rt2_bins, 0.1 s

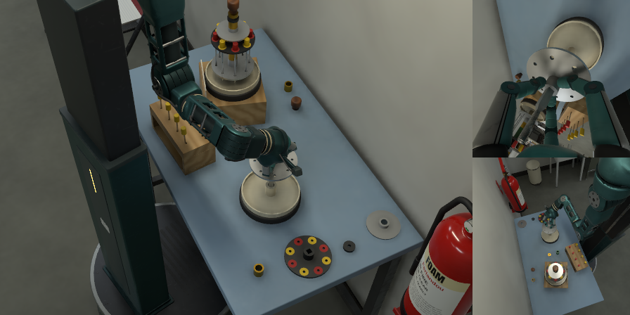R 215 -250 194, 38 25 -89, -86 45 -23, 24, tips 0 -19 152, 18 10 150, -18 11 153. Base. Camera -500 -1004 1503, 38 49 -79, 79 -61 1

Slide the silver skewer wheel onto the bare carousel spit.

0 128 128 114 128 128 128 241 128 128 128 128 128 128 128 128 128 128 128 128
